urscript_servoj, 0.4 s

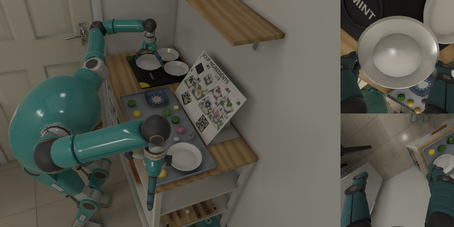R joints 7 141 37 64 -49 110 100, 469 -407 312, 0 0 -100, 0 100 0, 126, tips 0 -75 146, 12 74 147, -12 74 147. L joints 131 134 -91 113 -76 101 -10, 315 533 103, 0 0 -100, 95 -31 0, 126, tips 0 87 138, 12 -85 139, -12 -85 140. Torso joints 353. Base. Camera 513 -860 1039, -2 72 -69, 99 10 7
servoj([0.1153, 2.4596, 0.6386, 1.1124, -0.8512, 1.9216, 1.7435]) # right
rq_move(0) # right
set_thumb([0.000, -0.075, 0.146]) # right
set_index([0.012, 0.074, 0.147]) # right
set_middle([-0.012, 0.074, 0.147]) # right
servoj([2.2947, 2.3407, -1.5820, 1.9758, -1.3230, 1.7618, -0.1794]) # left
rq_move(0) # left
set_thumb([0.000, 0.087, 0.138]) # left
set_index([0.012, -0.085, 0.139]) # left
set_middle([-0.012, -0.085, 0.140]) # left
set_torso([0.353])
set_base([0.000, 0.000, 0.0000])

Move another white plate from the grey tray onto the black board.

servoj([0.1163, 2.4605, 0.6389, 1.1103, -0.8515, 1.9234, 1.7428]) # right
servoj([2.1996, 2.4244, -1.5779, 1.7333, -1.3698, 1.7490, -0.5258]) # left
set_thumb([0.000, 0.079, 0.142]) # left
set_index([0.012, -0.080, 0.142]) # left
set_middle([-0.012, -0.078, 0.143]) # left
set_base([0.000, 0.000, 0.0001])
